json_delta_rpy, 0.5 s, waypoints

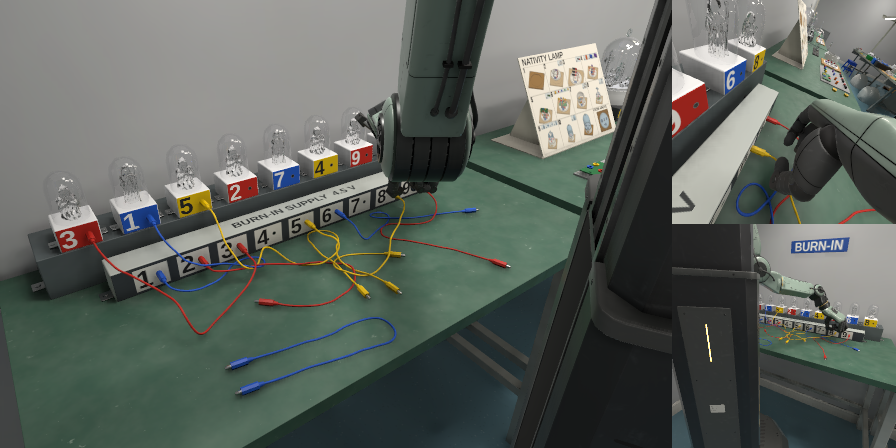R 244 -547 52, 20 -14 -97, -57 -82 0, 12, tips 23 34 128, 23 78 131, 8 52 89, -13 48 80. Base. Camera 9 427 554, 34 -79 -51, -92 -39 0

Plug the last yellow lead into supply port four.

{"arm": {"position": {"x": 1.7, "y": 12.3, "z": 12.0}, "rotation": {"roll": 0.0, "pitch": 0.0, "yaw": 1.3}, "thumb": {"thumb_x": 0.0, "thumb_y": -0.2, "thumb_z": -0.2}, "index": {"index_x": 0.0, "index_y": 0.0, "index_z": 0.6}, "middle": {"middle_x": -0.4, "middle_y": 0.6, "middle_z": -0.4}, "ring": {"ring_x": 0.0, "ring_y": 0.0, "ring_z": 0.1}}, "base": {"forward": 0.2, "left": 0.0, "turn_left": 0.0}}
